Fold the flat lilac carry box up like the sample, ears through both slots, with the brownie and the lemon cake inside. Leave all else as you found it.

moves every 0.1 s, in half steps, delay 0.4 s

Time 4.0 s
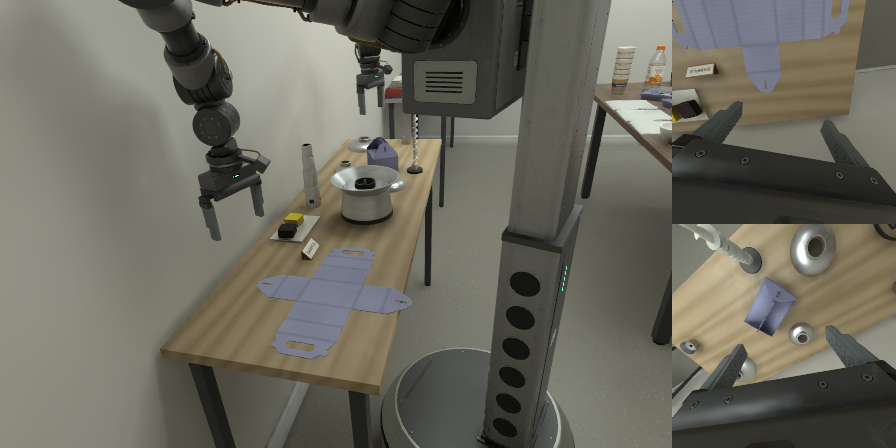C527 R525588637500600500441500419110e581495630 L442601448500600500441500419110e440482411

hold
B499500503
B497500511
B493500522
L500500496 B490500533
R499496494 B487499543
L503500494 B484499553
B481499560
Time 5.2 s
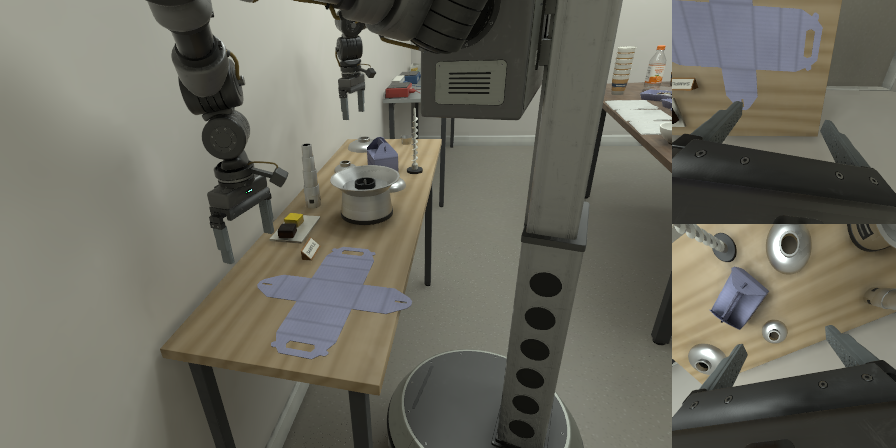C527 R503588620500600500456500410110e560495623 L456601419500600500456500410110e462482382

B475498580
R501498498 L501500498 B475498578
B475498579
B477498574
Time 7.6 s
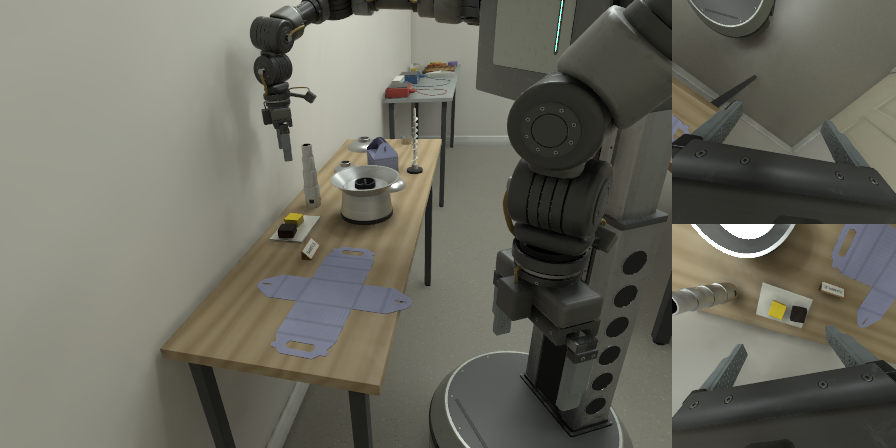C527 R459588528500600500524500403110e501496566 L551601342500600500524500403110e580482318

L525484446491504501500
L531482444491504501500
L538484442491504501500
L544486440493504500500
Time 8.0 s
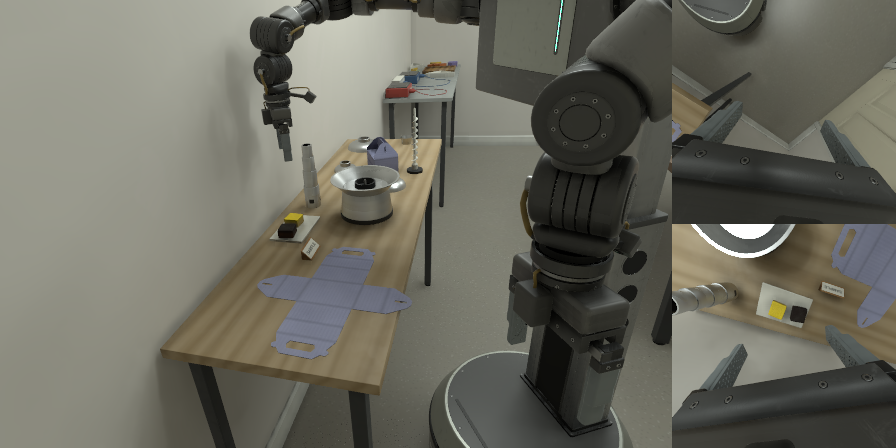C527 R459588528500600500524500403110e501496566 L554598334499600495522496403110e587480316

L550490443494506499500e567500487
L553496450494508499500
L556504461497510500500
L557512470499510498500e577528488
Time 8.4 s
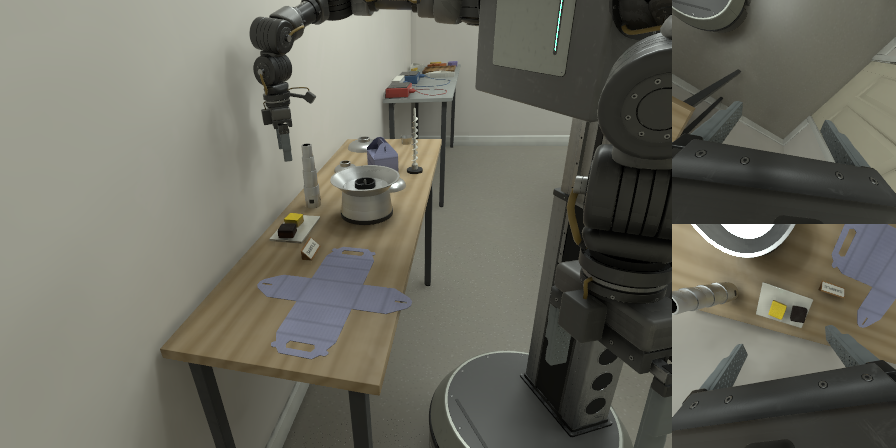C527 R459588529500600500524500403110e501496566 L562595322498599490519491402110e600478312

L557520480503512498500e575538489
L553530492505516497500e569548491
R500500500 L546538507508520497500e563558492
L539546521509524499500e560568495
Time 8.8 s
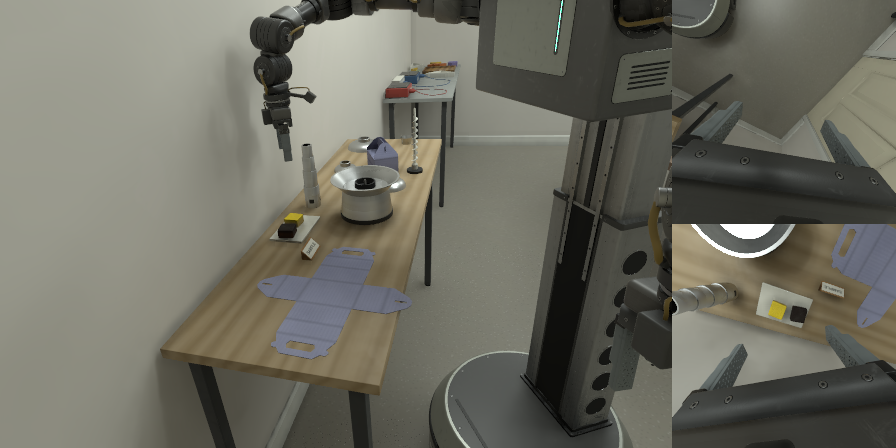C527 R459588528500600500524500403110e501496566 L573595313497599488513489401110e616481310

L527550535512528499500e544574496
L514556548514532500500e532586497
L502560559514538500500e520588498
L489560568517544503500e507592503
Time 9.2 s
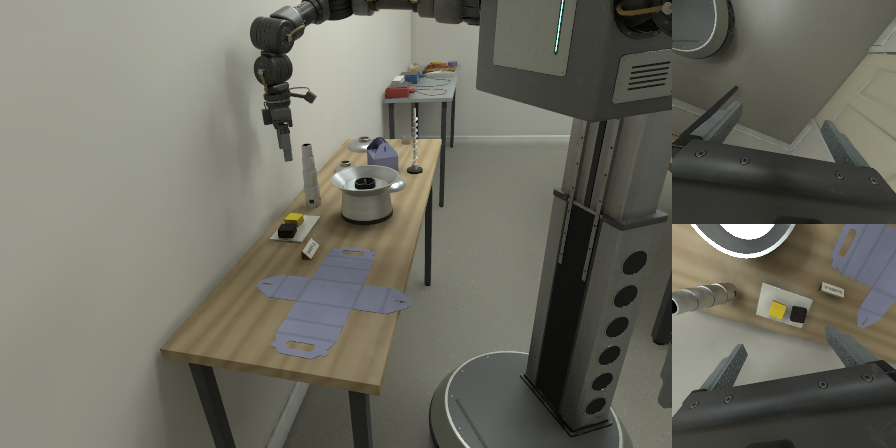C527 R459588528500600500524500403110e501496566 L583603314497600494499494400110e630493308

L481556577517546503500e491590504
L465548583515550504500e476586504
L453544587513556508500e459582507
L450538589513560508500e447576508
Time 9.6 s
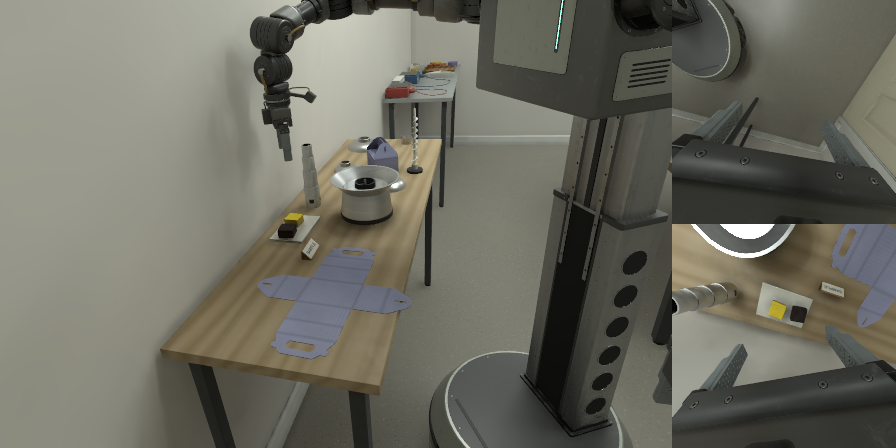C527 R459589529500600500524500403110e501496566 L584615326497600506472505404110e634511308

L446528584510562508500e438566509
L441520580507564510500e425556511
L440512574505564511500e419542513
L441506569502564510500e413532515
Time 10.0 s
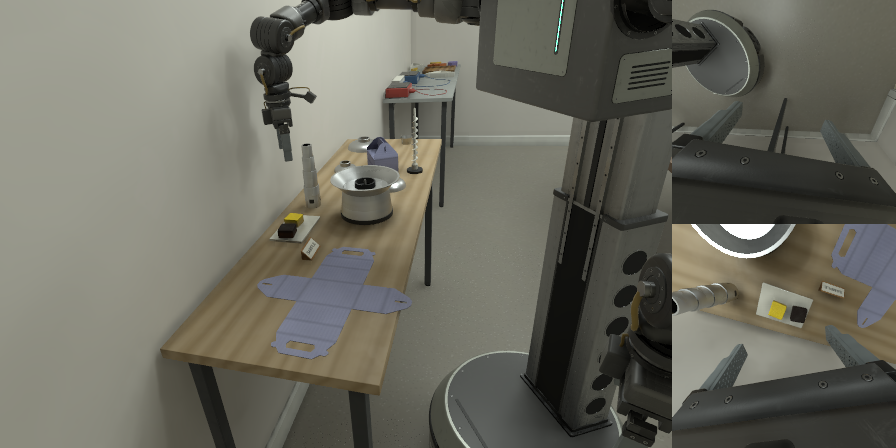C527 R459588528500600500524500403110e501496566 L576624343497598517438512423110e627527309

L444502559500564510500e414524516
L445496551497564510500e412514518
L448492541495560511500e415502518
L450488533492558510500e418492519
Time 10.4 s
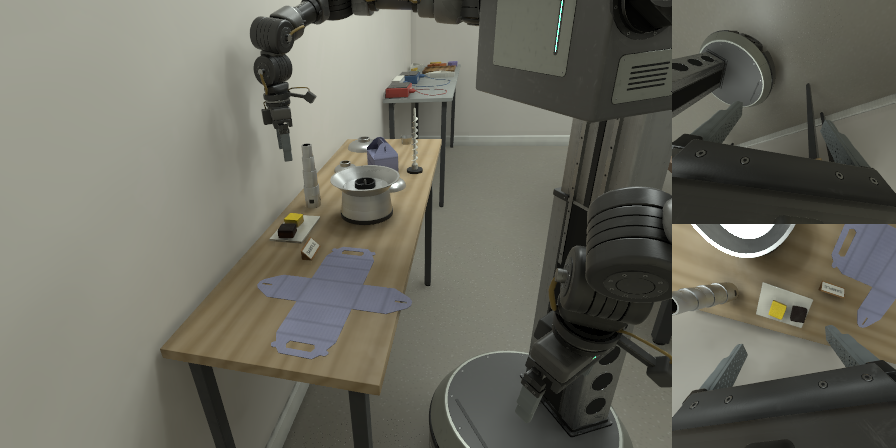C527 R459588528500600500524500403110e501496566 L564627359500598522409509460110e610537312

L454486525491554509500e422486518
L457482518489550508500e426482520
L460482513487546506500e432482521
L464482508489542505500e439478521
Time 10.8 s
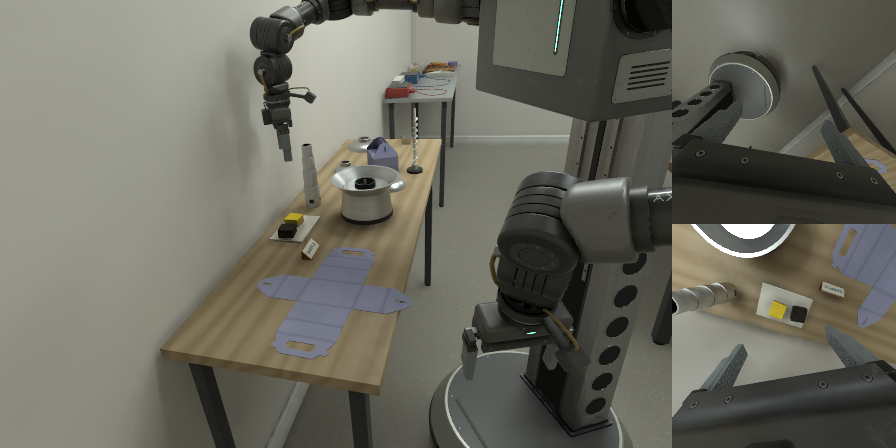C527 R459588529500600500524500403110e501496566 L553626368502598518400501503110e593538316

L468484503489538505500e448474517
L472484498489534505500e456472514
L476484497490528502500e462480515
L481486497491522501500e471484511
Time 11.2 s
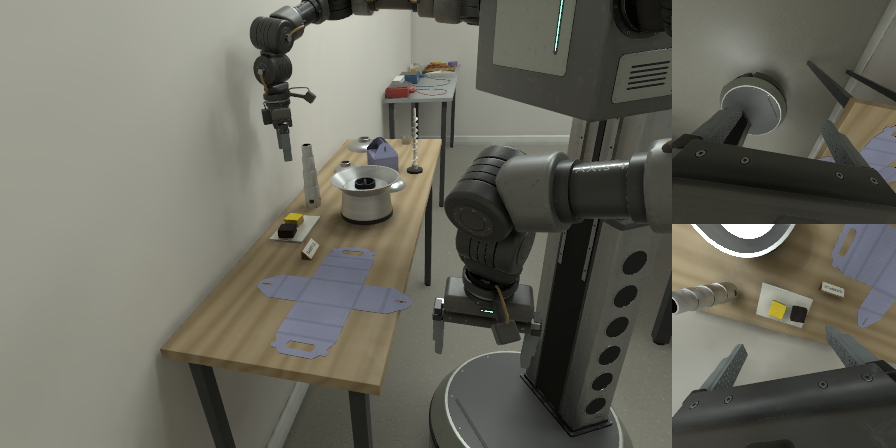C527 R459588529500600500524500403110e501496566 L544623371502600510407498537110e579534320

L484490499494516502500e479484508
L490494497496510501500
L494496499498506501500
L500498500
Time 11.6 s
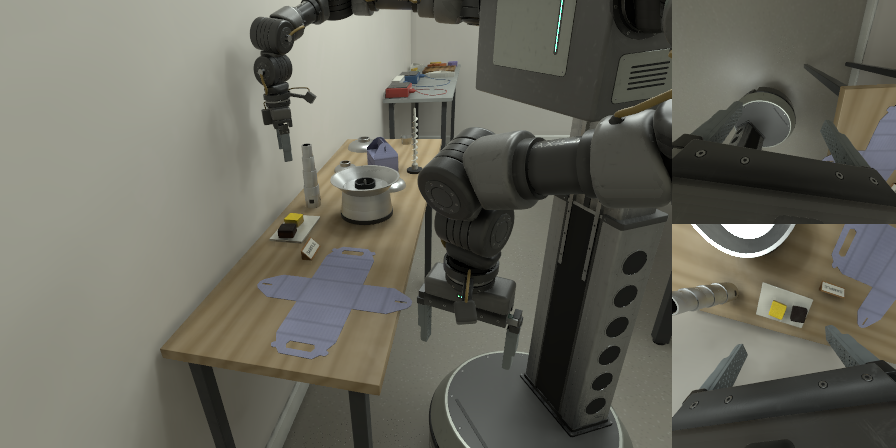C527 R459588529500600500524500403110e501496566 L539619370501600502417499556110e571530322

hold
hold
R492522486500476500487
R487548470500452500471
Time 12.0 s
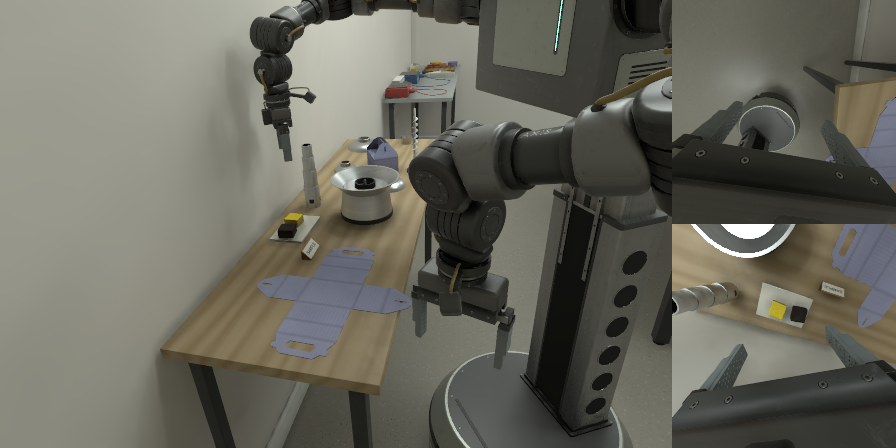C527 R459588529500600500524500403110e501496566 L537618370500600500420500560110e569528323

R486568466500438500500
R488576472500432500476
R490582478500430500500
R493584483500428503494
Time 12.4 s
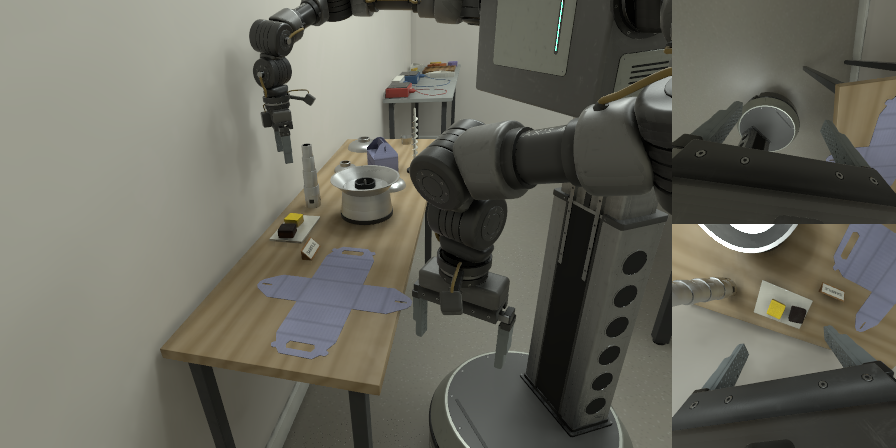C527 R458593526500600500540500408092e499498563 L537618370500600500420500560110e569528323

R494586485500428503500
R492584486500430500500
R492576486500438500500e498558465
R494564487498448501500e500554476
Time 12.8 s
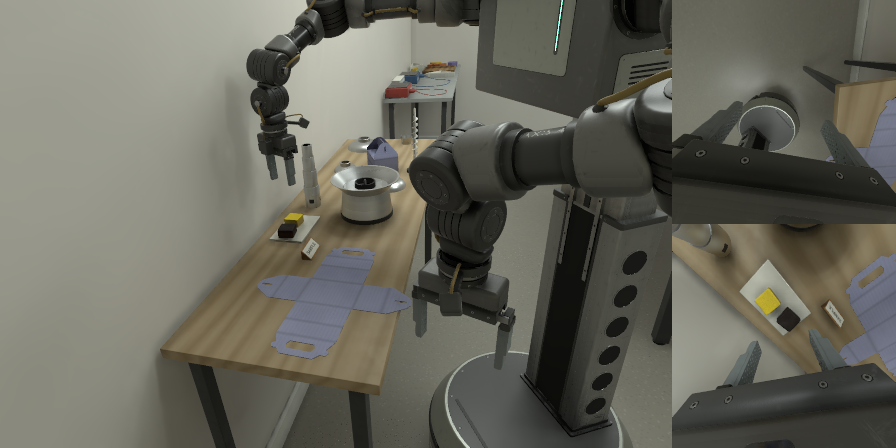C527 R456610521500600500579500438062e496507554 L537618370500600501420500560110e569528323

R498538494498470501500e501532487
Re499510496
R500498500501498502500
hold
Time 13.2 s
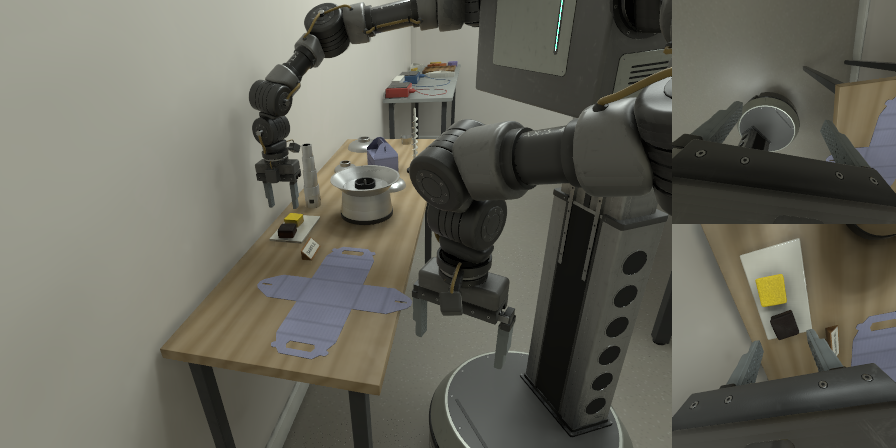C527 R454626518500600500598499479062e494518546 L537619370500600501420500560110e569528323

hold
R502522503500502500500
R505544507
R506556508
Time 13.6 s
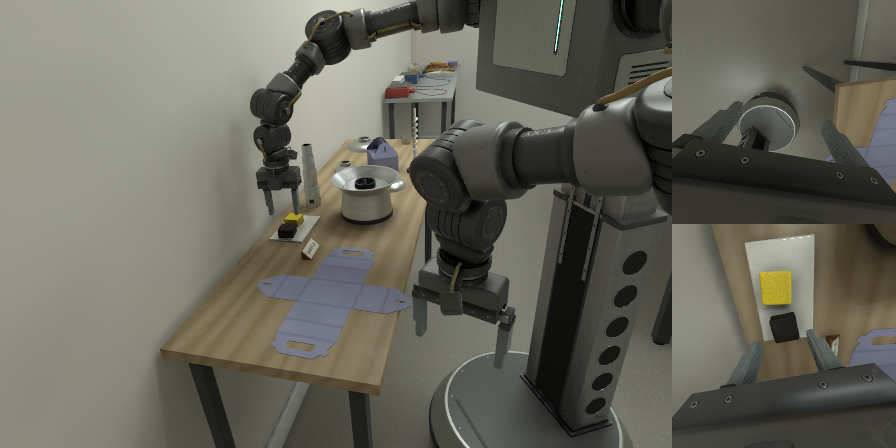C527 R454627518500600500599500484062e494520545 L537618370500600500420500560110e569528323

R503552505
R503548500
R502540499
R500524500
